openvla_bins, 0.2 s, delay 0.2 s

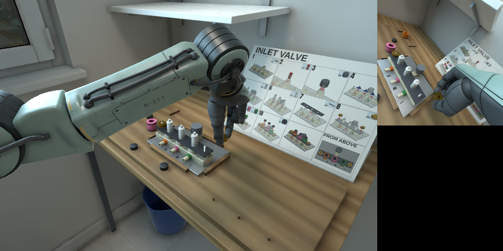R 84 23 583, 3 86 51, 37 -49 79, 17, tips 20 37 149, 31 74 150, 8 73 150, -13 51 68. Base. Camera 448, -2 -86 -52

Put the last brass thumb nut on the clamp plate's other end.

120 129 131 128 116 122 5 128 128 128 128 128 128 128 128 128 128 128 128 128 128 128
